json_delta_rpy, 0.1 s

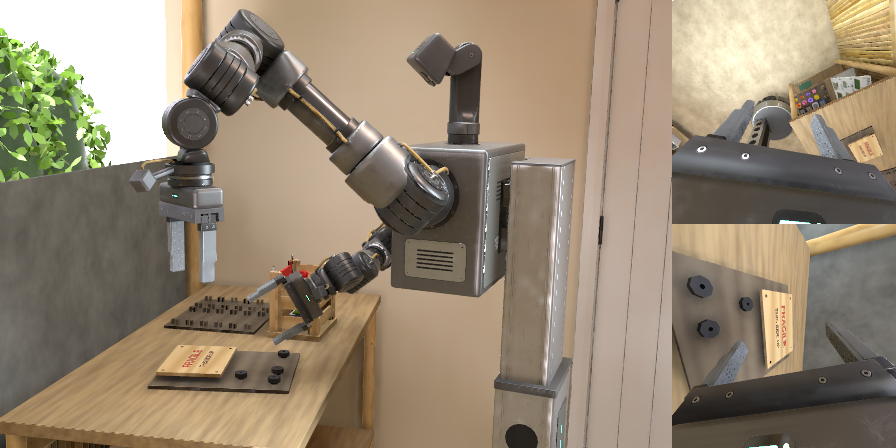R 486 29 135, 69 53 -50, 36 35 87, 110. L 280 610 383, -1 0 -100, 89 -46 -1, 80. Base. Camera -362 1524 618, 41 -90 -15, -91 -41 2

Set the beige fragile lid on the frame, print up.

{"right": {"position": {"x": 9.8, "y": 0.9, "z": -0.3}, "rotation": {"roll": 1.9, "pitch": -1.6, "yaw": -3.0}}}
